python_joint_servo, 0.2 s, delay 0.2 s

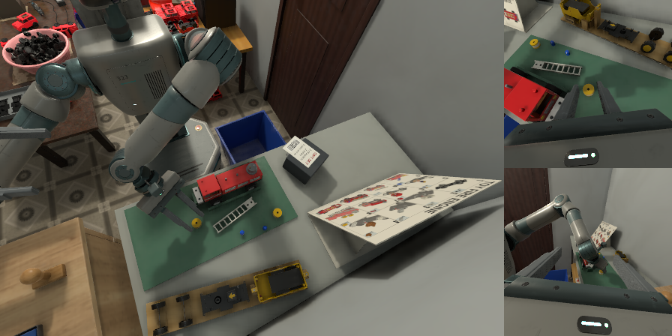R joints 48 54 10 120 -57 75 -8, 464 -269 1094, 30 94 -13, 95 -31 -3, 128. L joints 125 -5 -122 95 -91 77 124, 664 -30 840, 57 33 -75, 50 -87 0, 44. Torso joints 447. Base. Camera 866 8 1556, -36 27 -90, 46 88 8
right.servo_j([0.837, 0.951, 0.181, 2.092, -0.990, 1.316, -0.136])
right.gripper.move(0.128)
left.servo_j([2.188, -0.086, -2.123, 1.653, -1.594, 1.352, 2.162])
left.gripper.move(0.044)
torso.move(0.447)
base.move(0.000, 0.000, 0.000)

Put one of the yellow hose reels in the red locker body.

right.servo_j([0.837, 0.951, 0.182, 2.092, -0.989, 1.316, -0.136])
left.servo_j([2.162, -0.086, -2.143, 1.651, -1.623, 1.337, 2.176])
